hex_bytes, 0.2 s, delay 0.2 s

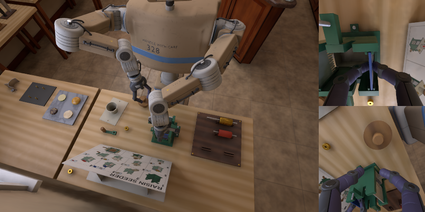R -116 769 464, 17 97 -19, 77 0 64, 28, tips 0 -23 146, 0 22 146. L -23 817 272, 0 100 3, -25 3 -97, 0, tips 0 7 146, 0 -9 146. Base. Camera 913, -4 88 48, 100 4 0

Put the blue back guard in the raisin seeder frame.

800800800800800800C66800800800800800800800800800800800800EFA8008408038007C4804800800800
